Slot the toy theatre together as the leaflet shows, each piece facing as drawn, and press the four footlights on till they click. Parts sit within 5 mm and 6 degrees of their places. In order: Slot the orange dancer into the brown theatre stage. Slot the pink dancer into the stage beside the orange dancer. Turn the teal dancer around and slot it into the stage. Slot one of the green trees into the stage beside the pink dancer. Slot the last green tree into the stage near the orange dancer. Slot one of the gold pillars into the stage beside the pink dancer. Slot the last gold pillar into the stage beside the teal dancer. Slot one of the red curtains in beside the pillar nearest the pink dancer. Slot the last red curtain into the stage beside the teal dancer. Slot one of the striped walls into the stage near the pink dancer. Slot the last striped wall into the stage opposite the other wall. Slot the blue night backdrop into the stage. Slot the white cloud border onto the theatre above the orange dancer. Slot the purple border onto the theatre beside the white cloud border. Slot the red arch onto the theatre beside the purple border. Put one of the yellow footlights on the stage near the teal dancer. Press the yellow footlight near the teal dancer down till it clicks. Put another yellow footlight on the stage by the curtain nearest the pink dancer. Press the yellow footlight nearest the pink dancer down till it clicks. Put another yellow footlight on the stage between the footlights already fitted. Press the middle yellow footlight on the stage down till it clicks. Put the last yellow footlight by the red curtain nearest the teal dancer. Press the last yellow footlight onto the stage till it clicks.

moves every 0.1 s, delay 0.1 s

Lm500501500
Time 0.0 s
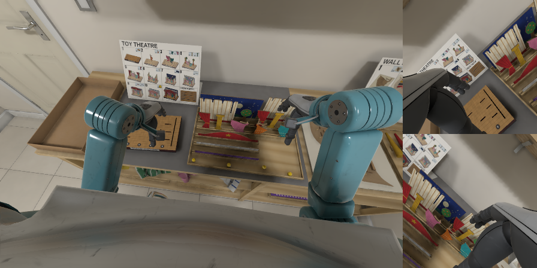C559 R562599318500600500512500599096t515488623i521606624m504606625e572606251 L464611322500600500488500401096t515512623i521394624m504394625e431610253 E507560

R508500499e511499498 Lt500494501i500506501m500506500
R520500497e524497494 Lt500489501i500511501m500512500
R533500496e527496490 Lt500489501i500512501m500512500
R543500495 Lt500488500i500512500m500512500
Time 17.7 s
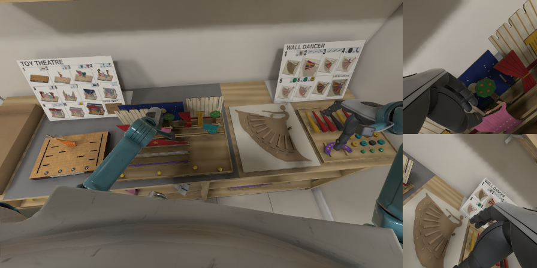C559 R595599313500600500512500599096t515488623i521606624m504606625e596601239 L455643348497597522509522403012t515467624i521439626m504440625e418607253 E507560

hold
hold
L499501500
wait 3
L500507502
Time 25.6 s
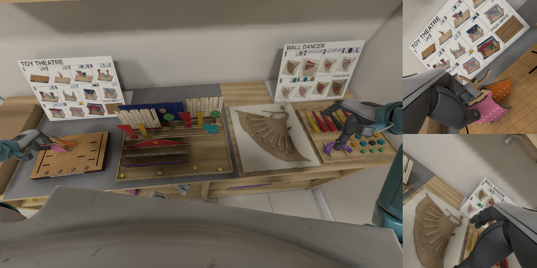C559 R595599313500600500512500599096t515488623i521606624m504606625e595601239 L335655328496599510516511402000t514462624i521447626m504446625e382583250 E507560

Lt500502500i500498500m500498500
L500497500t500502500i500498500m500497500
L500486500t501505500i500493500m500494500
L500473500
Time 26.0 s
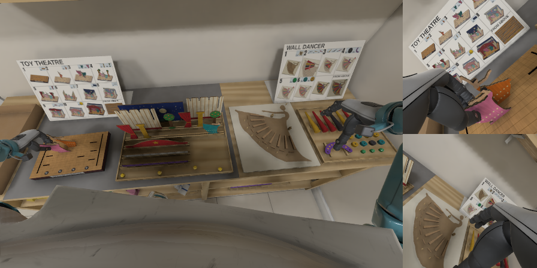C559 R595599313500600500512500599096t515488623i521606624m504606625e596601239 L335654328497599510516511402005t514464624i520445626m504444625e382583250 E507560

L501460500t501502500
L507454501
L523463504501500500500
L540479506i501500500
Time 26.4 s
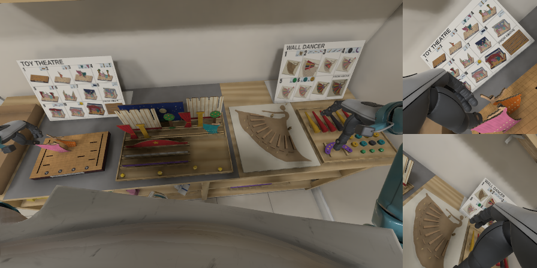C559 R595599313500600500512500599096t515488623i521606624m504606625e596601239 L338637329497599510516511402013t515467624i520439626m504439625e376576241 E507560

L550492507501501500500
L553498508
L554501508501501499500
L555501508502501499500
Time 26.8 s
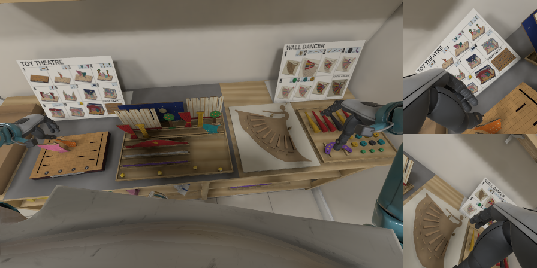C559 R595599313500600500512500599096t515488623i521606624m504606625e596601239 L359634332496599512515512402013t515467624i521439626m504439625e377576233 E507560

L555501508
L554501509
L554501509501501500500
L554501508
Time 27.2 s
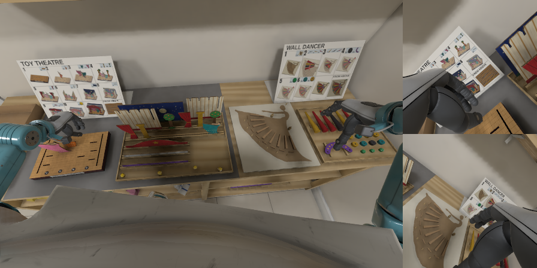C559 R595599313500600500512500599096t515488623i521606624m504606625e596601239 L383634335497599513514514402013t515467624i521439626m504439625e384586232 E507560

L554501508501501499500
L554501508501501499500
L553501508501501500500
L551500507502501500500
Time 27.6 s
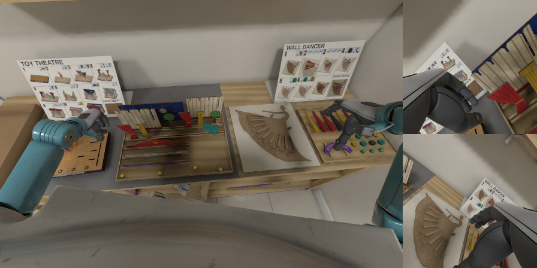C559 R595599313500600500512500599096t515488623i521606624m504606625e596601239 L406635338497599515513515402013t515467624i521439626m504439625e395596236 E507560

L542500506
L530501504
L515501502
L505500501
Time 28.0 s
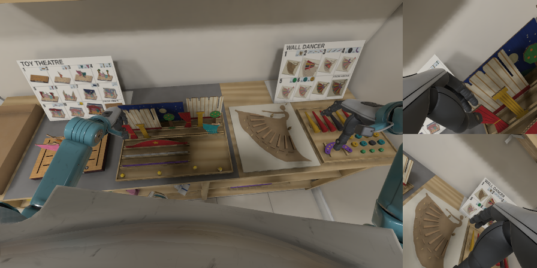C559 R595599313500600500512500599096t515488623i521606624m504606625e595601239 L422635341497599517513517402013t515467624i521439626m504439625e406603240 E507560

hold
hold
hold
Le485493502
Le471485506
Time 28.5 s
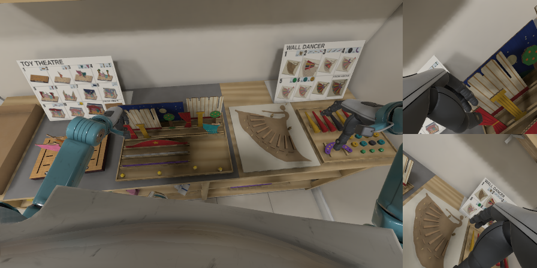C559 R595599313500600500512500599096t515488623i521606624m504606625e595601239 L423635341497599517513517402013t515467624i521439626m504439625e407603240 E507560

Le467480509
Le469478510
Le471477512
Le473477513
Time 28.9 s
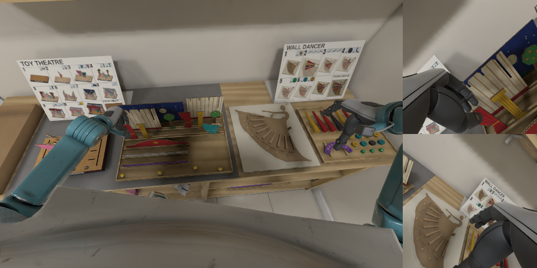C559 R595599313500600500512500599096t515488623i521606624m504606625e596601239 L423635341497599517512517402013t515467624i521439626m504439625e394595244 E507560

Le477478513
hold
hold
hold
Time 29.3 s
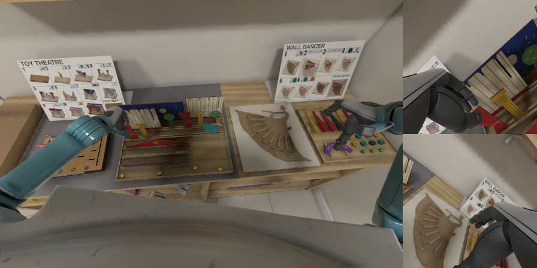C559 R595599313500600500512500599096t515488623i521606624m504606625e596601239 L423635341497599517513517402013t515467624i521439626m504439625e385587248 E507560

hold
L511501502500501500500
L525501504
L537501505501500500500
L546501506e530523515
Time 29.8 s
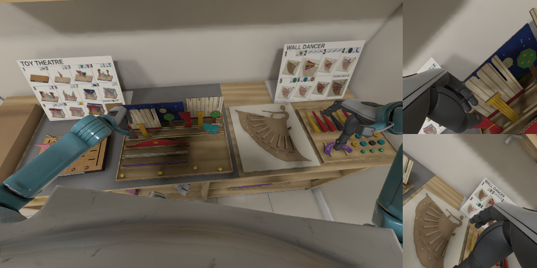C559 R595599313500600500512500599096t515488623i521606624m504606625e596601239 L428635342497599517512517402013t515467624i521439626m504439625e389590250 E507560

L550502507501501500500
L550504508
L551505507501501500500
L551505507
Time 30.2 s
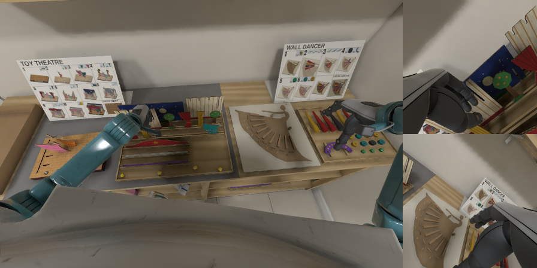C559 R595599313500600500512500599096t515488623i521606624m504606625e596601239 L448636344498598518511518402013t515467624i521439626m504439625e404600257 E507560

L550506507501501500500
L550506507502501500500
L551506507e539505514
L551506507501501500500e537502517
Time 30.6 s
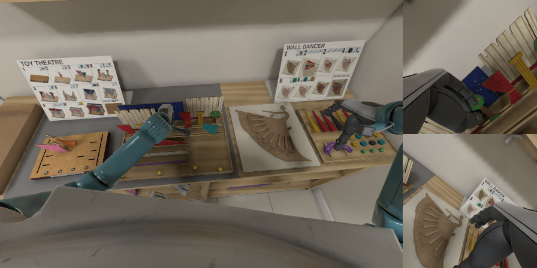C559 R595599313500600500512500599096t515488623i521606624m504606625e596601239 L470639348497598520510520402013t515467624i521439626m504439625e422606263 E507560

L551506507e532497521
L550506507501501499500e533495520
L548505507e537494515
L546505506501501500500e538494511
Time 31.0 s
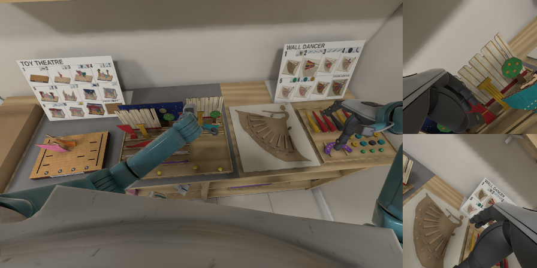C559 R595599313500600500512500599096t515488623i521606624m504606625e596601239 L492641351498598521509521403013t515467624i521439626m504439625e438605271 E507560

L538504505501501500500e531493509
L527503503e519493510
L514501502
hold
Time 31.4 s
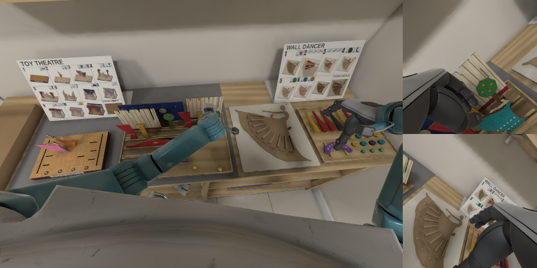C559 R595599313500600500512500599096t515488623i521606624m504606625e595601239 L509643353498598522508522403013t515467624i521439626m504439625e451602276 E507560

hold
hold
L499510500
L499519500e497499502
